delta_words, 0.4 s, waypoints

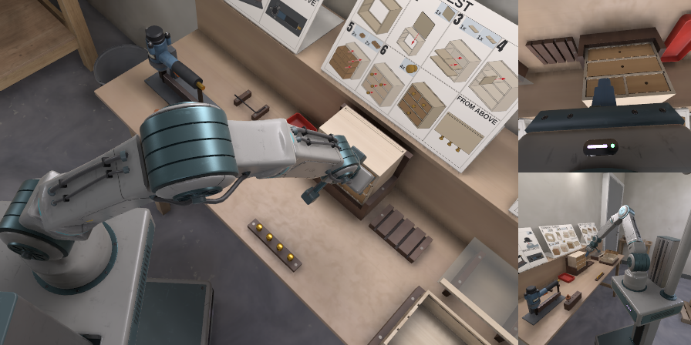R 242 850 504, 38 85 37, -69 0 72, 0. Base. Camera 1030, 3 86 51, 100 -4 0

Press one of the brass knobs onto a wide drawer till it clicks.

R left 14 up 5 near 9 cw 3 B500500500
